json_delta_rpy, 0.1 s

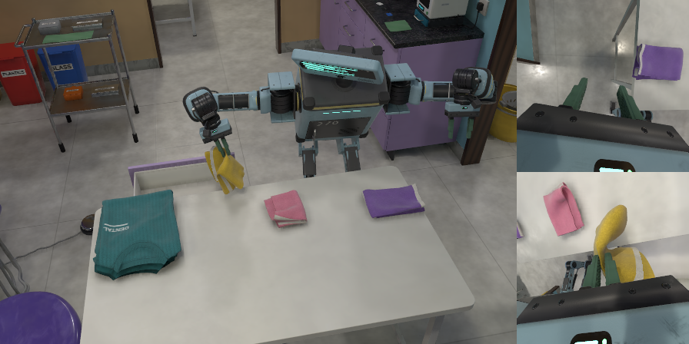R 393 -488 1003, 18 29 -94, 9 -96 -28, 9. L 424 384 1028, 37 -3 -93, -9 -100 0, 55. Base. Camera 1879 -402 2172, -76 2 -65, 6 100 -5

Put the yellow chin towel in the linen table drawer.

{"right": {"position": {"x": -12.0, "y": -11.3, "z": -3.1}, "rotation": {"roll": -0.4, "pitch": 0.3, "yaw": -0.1}, "grip": 0.05}}
